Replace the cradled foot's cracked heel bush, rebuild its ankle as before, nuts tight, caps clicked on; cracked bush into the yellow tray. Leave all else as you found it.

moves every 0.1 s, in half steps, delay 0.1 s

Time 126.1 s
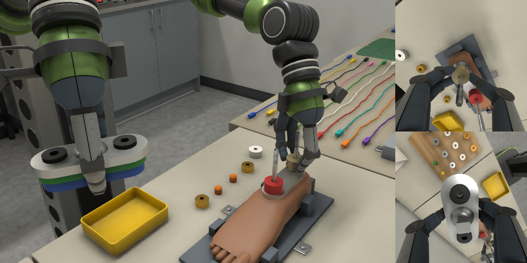C528 R470555333498600504470495595030t500477644i512524646m488524646e413522413 L541589392499600503525503403023t500521645i512481646m488481646e492516480

L499418502
L500418504
L494422504
Rt500522492i500479492m500479493 L461440498500508500500
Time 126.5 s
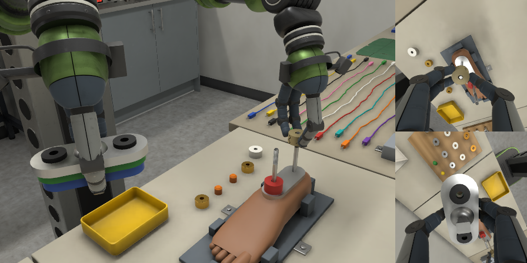C528 R470555333498600504470495595030t500477644i512524646m488524646e413522413 L541575392499600503524503403023t500521645i512481646m488481646e492517481

L422458494500518500500
L386476489500526500500
L370486487500530500500
L361496487500532500500
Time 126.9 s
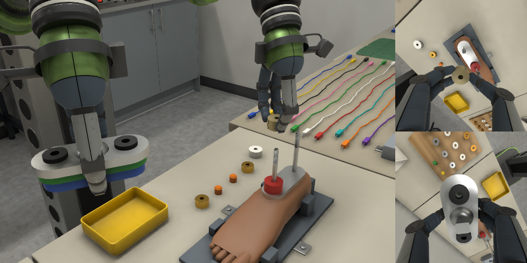C528 R470555333498600504470495595030t500476645i512523645m488523646e413522413 L525570390500600503512503401023t500521645i512481646m488481646e486519484

L359502486500534500500
L359512486500534500500t500491497
L361518485500532500500
L363530486499532502500t500490497i500509497m500507498
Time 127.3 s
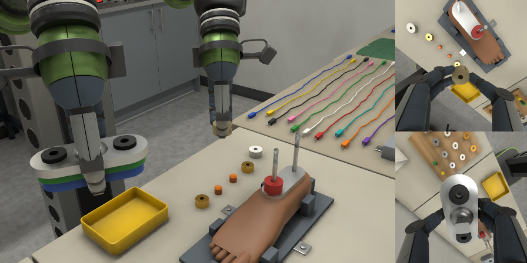C528 R470555333498600504470495595030t500476645i512523645m488523646e413522413 L501571387501600503493503400023t500521645i512481646m488481646e479520486

L365538487501532503500
L370550487499532502500i500510497
L378562489500532500500t500489497m500508498
L393576490500532500500i500511497
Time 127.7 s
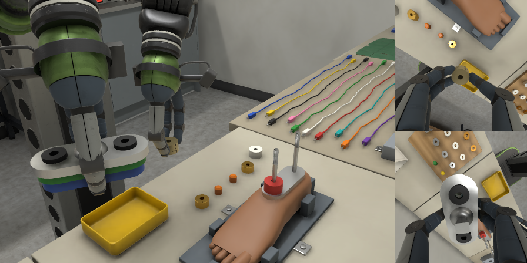C528 R470555333498600504470495595030t500476645i512523645m488523646e413522413 L479579384501600503474504403022t500520645i512481646m488481646e474520486

L410586492499530502500t500489496
L435588496499528502500
L458582499499522502500
L479564501499516502500
